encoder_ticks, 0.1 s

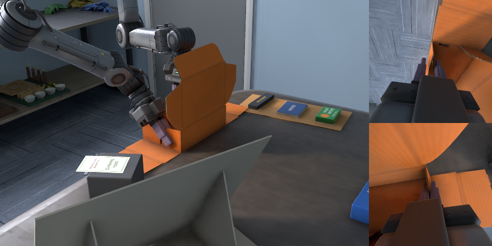R joints 62 31 -110 95 -16 -60 122, 525 -110 30, 68 0 -73, -1 -100 0, 7. L joints 2 -4 -22 101 7 -101 104, 424 75 58, 3 -8 -100, 100 0 3, 24. Torso joints 453. Base. Camera 1284 -1003 631, -56 71 -42, 79 61 -3
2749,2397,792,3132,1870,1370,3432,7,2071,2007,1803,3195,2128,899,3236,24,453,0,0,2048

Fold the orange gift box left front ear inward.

2750,2388,770,3117,1896,1375,3425,0,2071,2003,1808,3194,2125,892,3226,56,452,0,0,2048
